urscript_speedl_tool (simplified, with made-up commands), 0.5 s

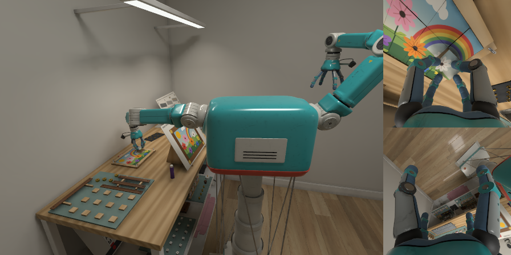R 693 190 1056, 0 100 0, -99 0 12, 126, tips 0 -73 123, 72 0 123, 0 72 123, -72 0 123. L -390 606 1282, 11 99 5, -95 9 30, 28, tips 0 19 121, 26 0 123, 0 -22 122, -27 0 123. Base. Camera 654, -1 35 94, 100 4 0

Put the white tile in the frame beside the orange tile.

right: speedl(in_tool([0.000, 0.000, 0.000, 0.00, 0.00, 0.00]), a=5)
right: rq_move(0)
right: set_thumb([0.000, 0.000, 0.000])
right: set_index([0.000, 0.000, 0.000])
right: set_middle([0.000, 0.000, 0.000])
right: set_ring([0.000, 0.000, 0.000])
left: speedl(in_tool([0.001, 0.001, 0.008, 0.00, 0.00, 0.00]), a=5)
left: rq_move(228)
left: set_thumb([0.000, 0.000, 0.000])
left: set_index([0.000, 0.000, 0.000])
left: set_middle([0.000, 0.000, 0.000])
left: set_ring([0.000, 0.000, 0.000])
set_base([0.000, 0.000, 0.000])
